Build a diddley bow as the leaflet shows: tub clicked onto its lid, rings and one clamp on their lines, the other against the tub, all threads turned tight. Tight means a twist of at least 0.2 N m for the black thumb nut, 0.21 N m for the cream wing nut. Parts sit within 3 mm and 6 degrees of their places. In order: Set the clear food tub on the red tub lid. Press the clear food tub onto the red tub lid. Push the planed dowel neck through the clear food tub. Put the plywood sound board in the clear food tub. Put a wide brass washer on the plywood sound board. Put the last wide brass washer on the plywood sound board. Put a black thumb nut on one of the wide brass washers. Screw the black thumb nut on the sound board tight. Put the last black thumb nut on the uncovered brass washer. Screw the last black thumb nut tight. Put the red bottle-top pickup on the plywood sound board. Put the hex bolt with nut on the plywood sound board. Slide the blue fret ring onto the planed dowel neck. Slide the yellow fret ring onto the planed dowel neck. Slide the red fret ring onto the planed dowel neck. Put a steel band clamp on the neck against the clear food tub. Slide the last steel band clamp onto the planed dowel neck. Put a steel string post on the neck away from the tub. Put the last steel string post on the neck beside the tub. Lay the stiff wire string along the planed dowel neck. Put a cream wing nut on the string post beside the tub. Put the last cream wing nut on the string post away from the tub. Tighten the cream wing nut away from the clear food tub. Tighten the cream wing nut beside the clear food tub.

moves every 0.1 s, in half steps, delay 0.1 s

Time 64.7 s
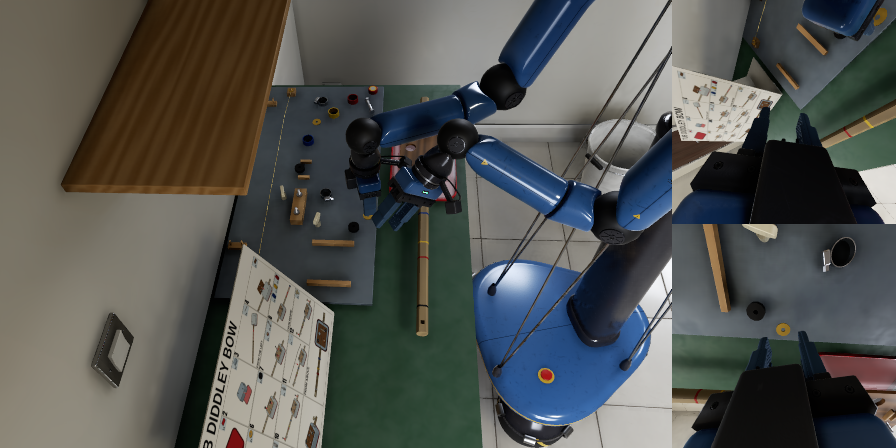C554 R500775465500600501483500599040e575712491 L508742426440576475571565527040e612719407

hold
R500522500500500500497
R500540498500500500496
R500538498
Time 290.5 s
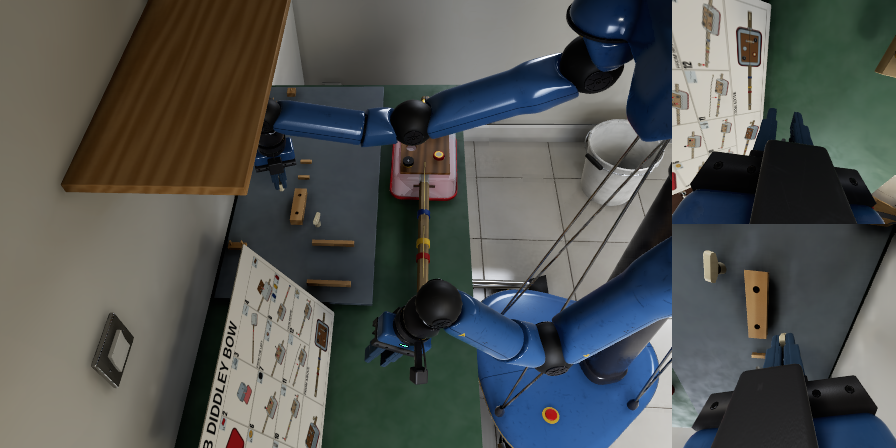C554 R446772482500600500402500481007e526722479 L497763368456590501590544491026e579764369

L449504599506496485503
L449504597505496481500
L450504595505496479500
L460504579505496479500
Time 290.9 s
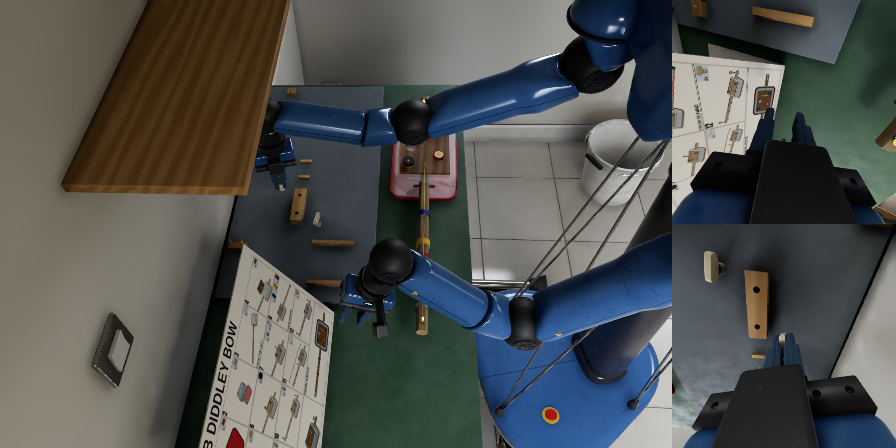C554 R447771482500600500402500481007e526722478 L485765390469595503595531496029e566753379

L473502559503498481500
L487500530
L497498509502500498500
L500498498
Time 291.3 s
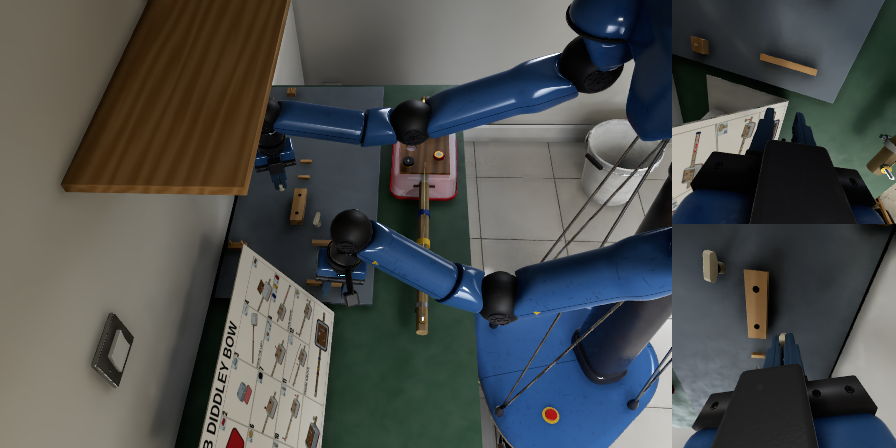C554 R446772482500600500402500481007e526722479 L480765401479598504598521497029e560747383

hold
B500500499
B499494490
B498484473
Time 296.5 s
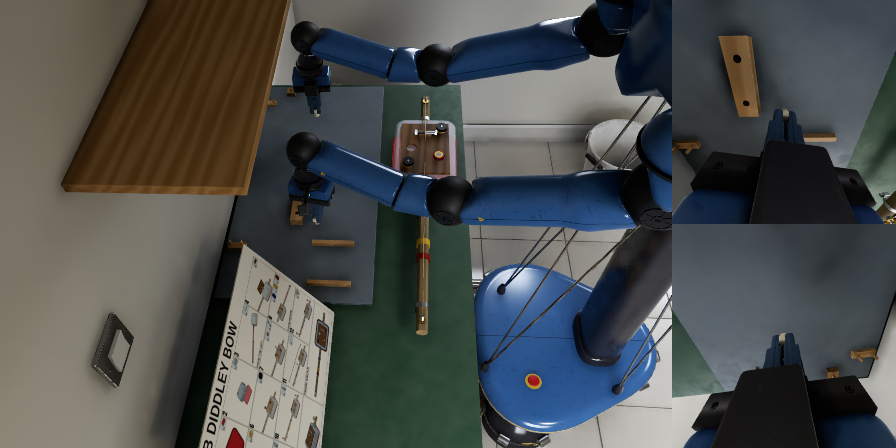C554 R467772547500600500400500505007e544722525 L468776459501600500596499472007e541726427

L500476500
hold
hold
L502500500
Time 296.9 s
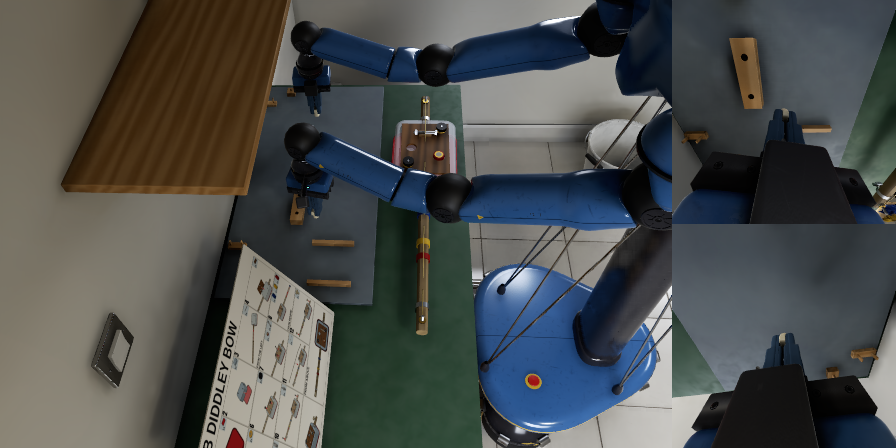C554 R467772547500600500400500505007e544722525 L468771459501600500596499472007e540725427

hold
hold
hold
hold
R508474499501500506500 L510494498
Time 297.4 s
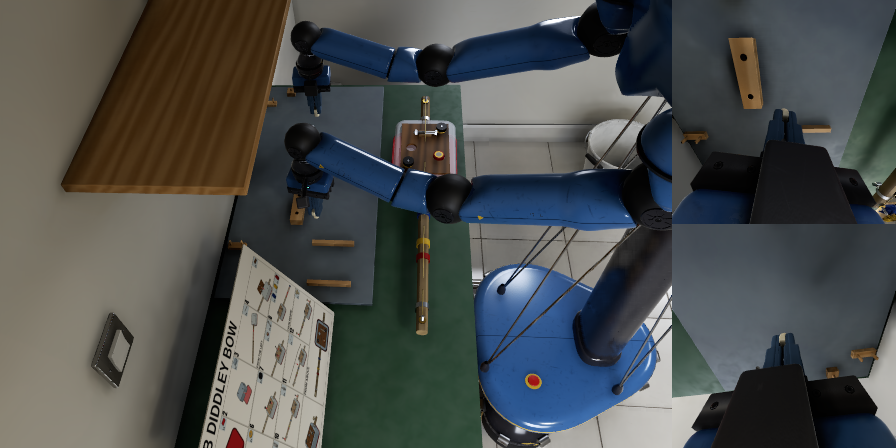C554 R467772547500600500400500505007e544722525 L469771459501600500596499472007e540725427

R516446499504500512500 L522488499500500502500
R522432501507500519500 L530486497501500506500
R526428500508500525500 L534486497503500508500
R526440500509500529500 L530490499506500511500
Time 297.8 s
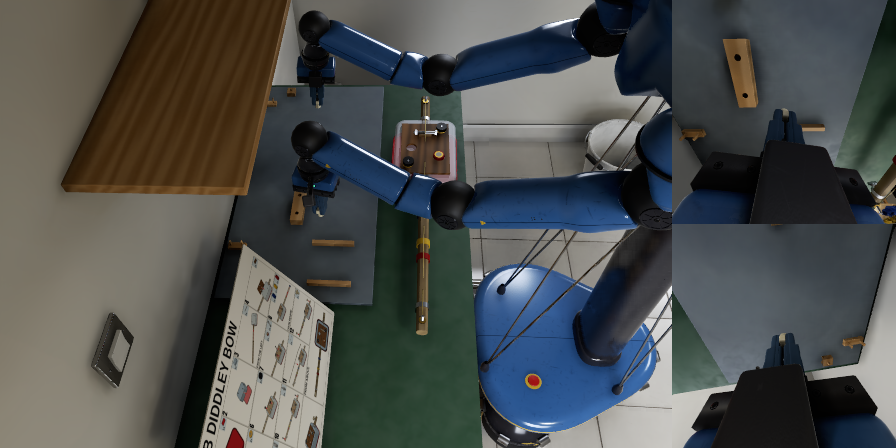C554 R471760547488599504401488504007e549734524 L473769459498600501596503472007e545734426

R524454500509500531500 L524494500506500515500
R522464499508500527500 L522496499506500515500
R522468499507500521500 L520496499506500513500
R514482500504500514500 L512496500505500507500
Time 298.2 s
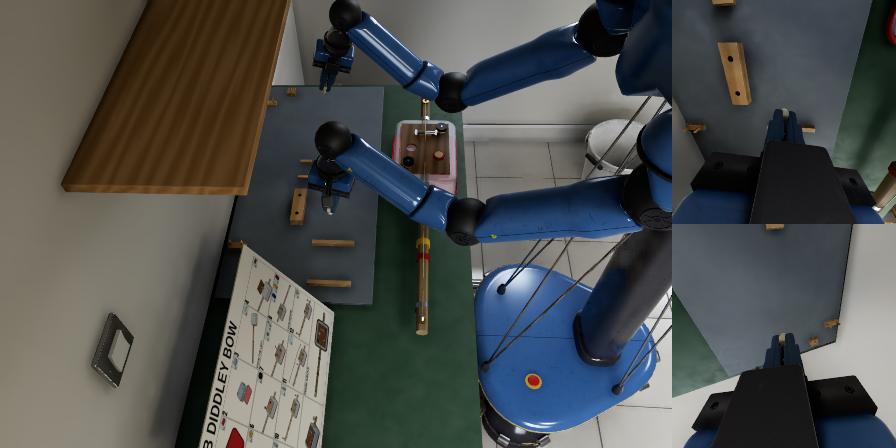C554 R476750546467594510406467503007e557744522 L479767459487599506595515472007e553745424

hold
R498500500
hold
hold
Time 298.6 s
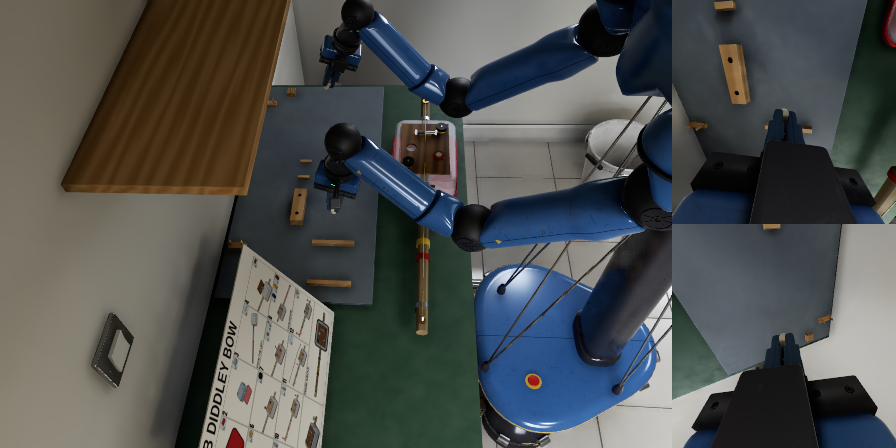C554 R477749547463592511407463503007e558745522 L480767459485599508595517472007e553746424

hold
L502498500
R502498500 L502498500
R500498502
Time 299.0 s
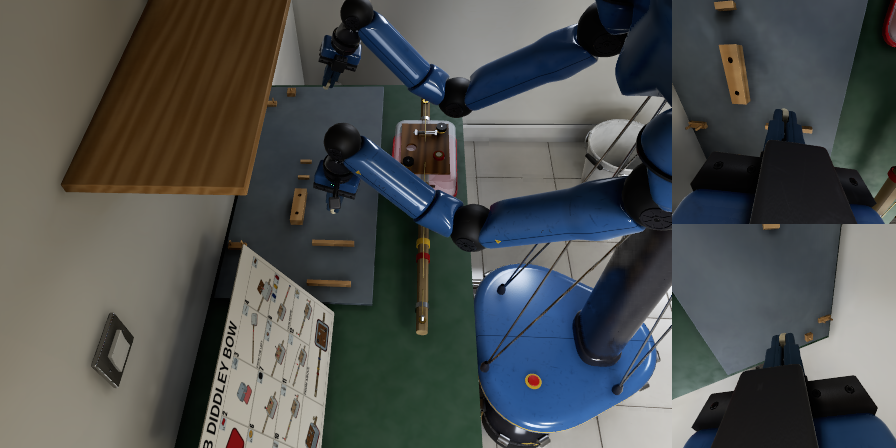C554 R477748546463592511407463503007e557745522 L480767459485599508595517472007e553746424

hold
R500498500
hold
R502496498 L502496498
R502490500e500490500 L502490500e500492500
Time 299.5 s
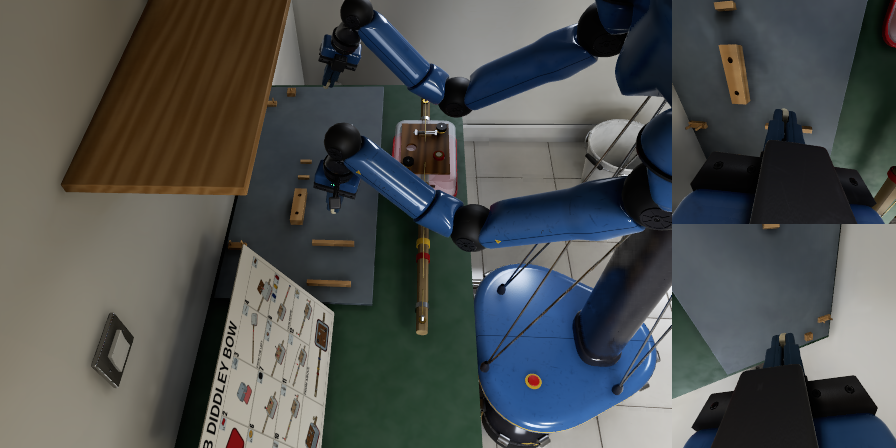C554 R477748547463592511407463503007e557745522 L480767459485599508595517472007e553746424

R500482500e500480500 L500482500e500480500
R500472500e500470500 L500472500e500470500
R502464500e500462500 L502462500e500464500
R502454500e498456500 L502454500e500458500
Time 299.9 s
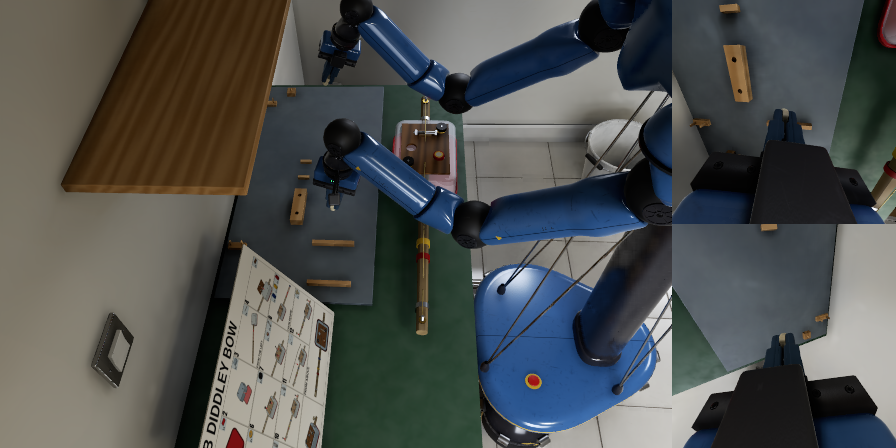C554 R477743547463592511407463503007e557739522 L480762459485599508595517472007e553739424

R502448500e496452501 L502448500e498454502
R500448500e496452501 L500448500e496454503
R500454500e498456500 L500454500e498456502
R500460500e500458500 L500460500e500460500
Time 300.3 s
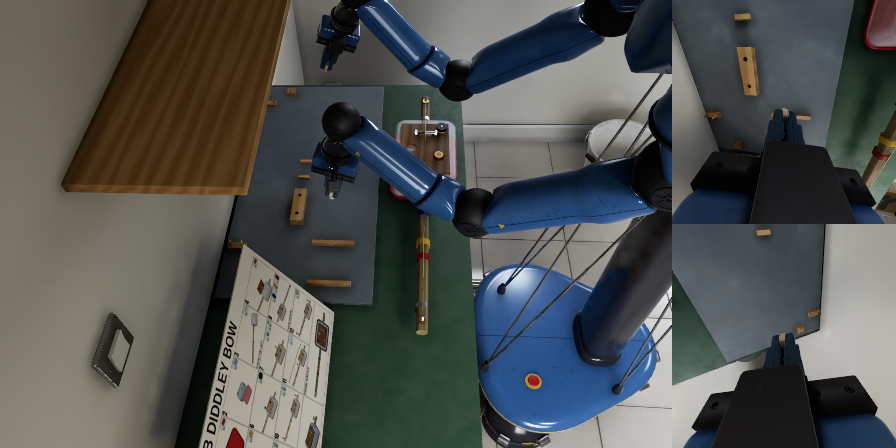C554 R477733547463592511407463503007e557731522 L480752459485599508595517472007e553732424

R502460500e500460500 L500460500e500460500
R502458500e498458500 L500458500e500460500
R500460500e500460500 L500458500e500460500
R500458500e500458500 L502458500e500460500
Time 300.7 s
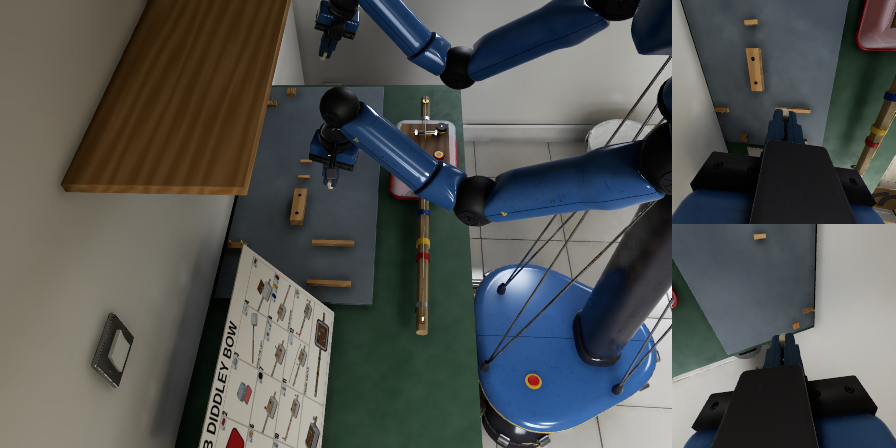C554 R477723547463592511407463503007e557720522 L480742459485599508595517472007e553720424

R502460500e500460500 L502460500e502460500
R502458500e500460500 L500460500e500460500
R500460500e500460500 L500460500e500460500
R500460500e500458500 L500460500e500460500
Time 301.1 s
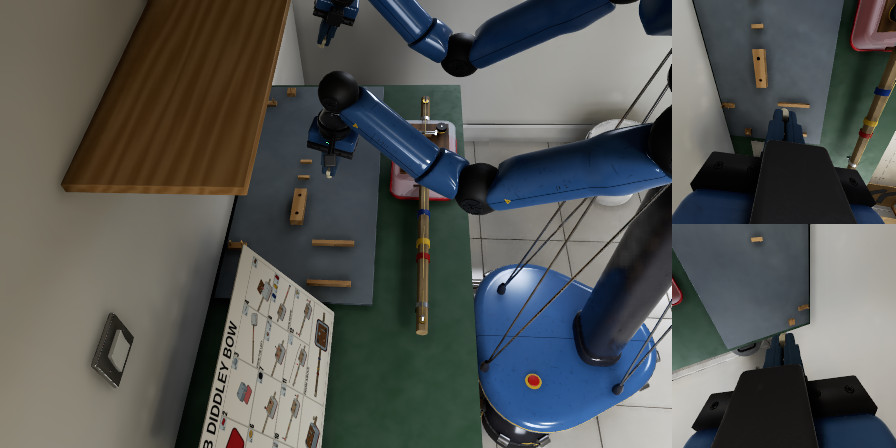C554 R477714547463592511407463503007e557710522 L480733459485599508595517472007e553711424

R500458498e500458500 L500458500e500460500
R502458498e500460500 L502458500e500460500
R502460500e500460500 L502460500e500460500
R500458500e500458500 L500458500e500460500
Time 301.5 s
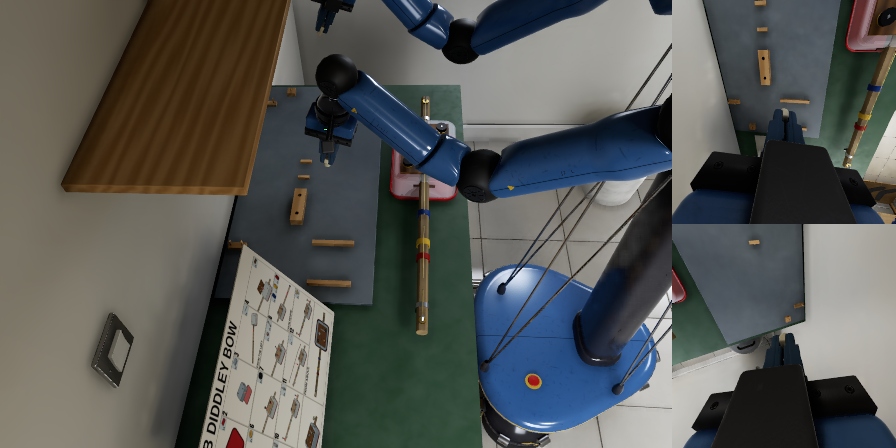C554 R477705547463592511407463503007e557702522 L480724459485599508595517472007e553702424

R500458500e498458500 L500458500e500458500
R500460500e500460500 L500460500e500460500
R502462500e500462500 L502462498e502462500
R502460500e500460500 L502460498e500462500
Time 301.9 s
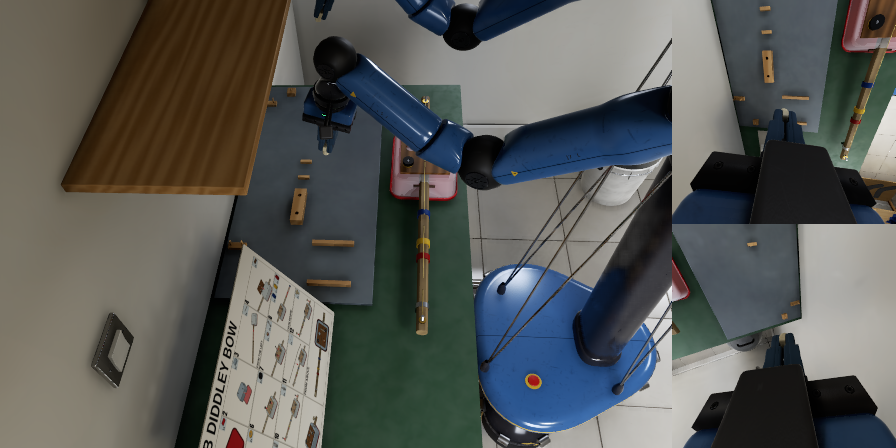C554 R477697547463592511407463503007e557695522 L480716459485599508595517472007e553695424

R500462500e500462500 L500462500e502462500
R500470500e504466499 L500470500e502464500
R502482500e504476499 L500480500e504474499
R502490500 Le502488500
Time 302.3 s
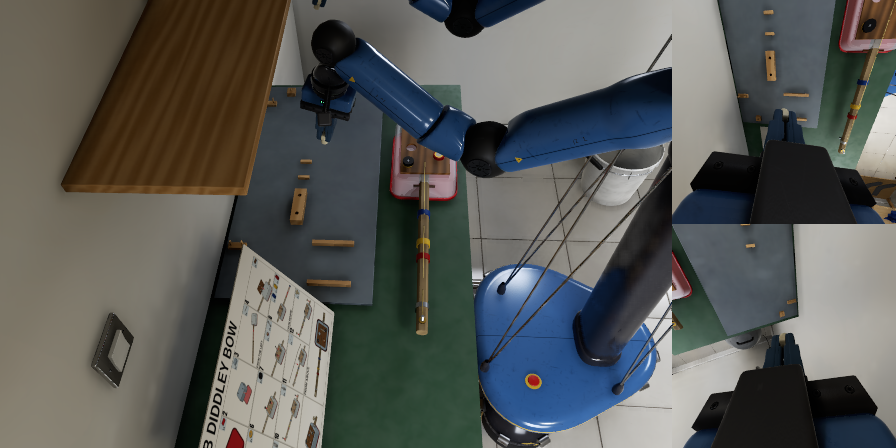C554 R477689547463592511407463503007e557685522 L480707459485599508595517472007e553686424

R500496500
hold
hold
hold
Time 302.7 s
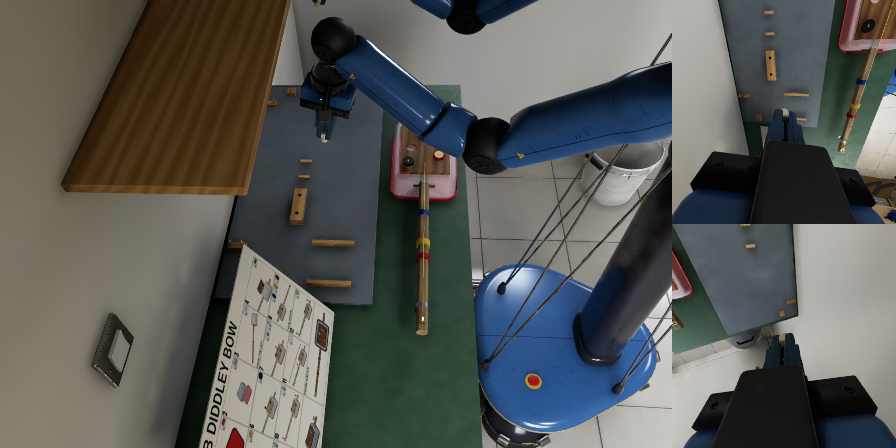C554 R477689547463592511407463503007e557685522 L480707459485599508595517472007e553686424

R508506499500498500500 L508504489502480502500
R518514499500496500500 L516514475506456501500
R524522500502494498500 L523524464512438500500
R528528500502492498500 L526526457514428498500
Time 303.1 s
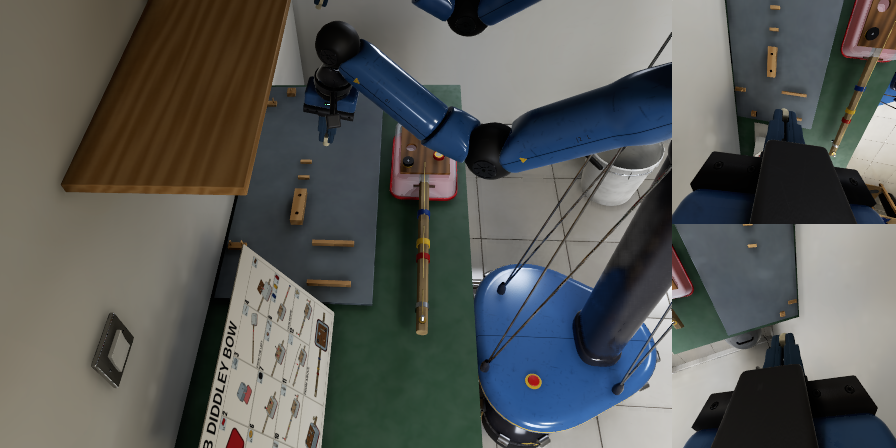C554 R479691547463592510407463501007e560688522 L482710455482598507598518495007e557691421

R534534499502490498500 L527530455514424496500
R538540498502490498500 L527530455514424496500
R540544500501490496500 L528530457515424496500
R542544499501490496500 L528528457515424494500
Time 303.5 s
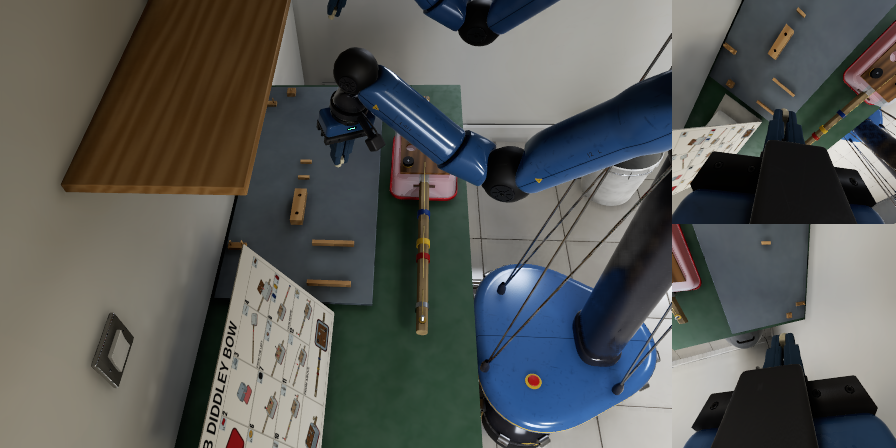C554 R487699546464593509407465493007e568696521 L488716445480598508585513551007e565699414

R542542499501490496500 L528528457515424494500
R540542500501490494500 L527530455515422494500
R540544500501490492500 L527530455513424492500
R542544499501488492500 L527530455513424490500
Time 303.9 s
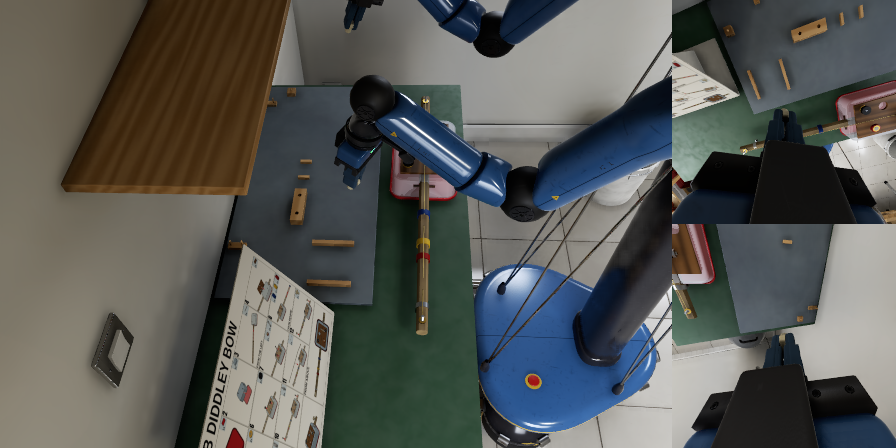C554 R496709546468594507406469486007e576702520 L494723436481598508542501591007e572705408

R542544497501488494500 L528530457513422490500
R542542497501490492500 L530530457511422492500
R542542499501490492500 L530528457509424493500
R542542499501488492500 L529530455509424491500
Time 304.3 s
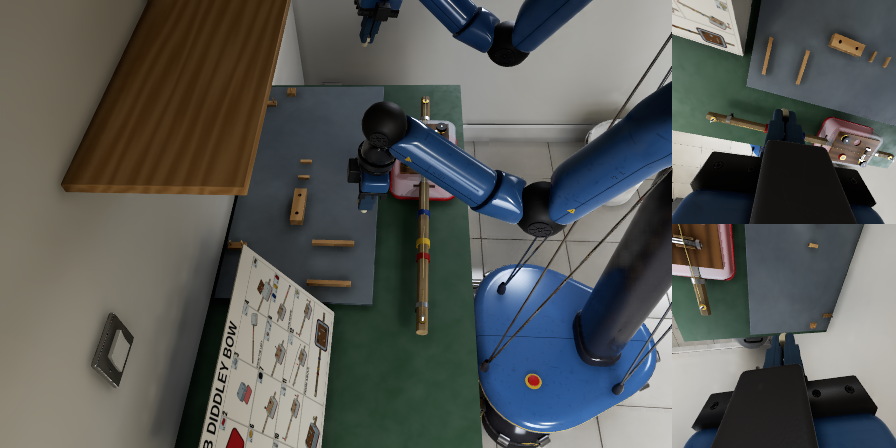C554 R505719546473596505406474477007e584707518 L500730426483598506484492598007e579710404

R542544499500488490500 L527530455509422491500
R542544499500490490500 L527530455509422491500
R542544499500490490500 L528528457509422491500
R542544499500490490500 L530528457507422491500
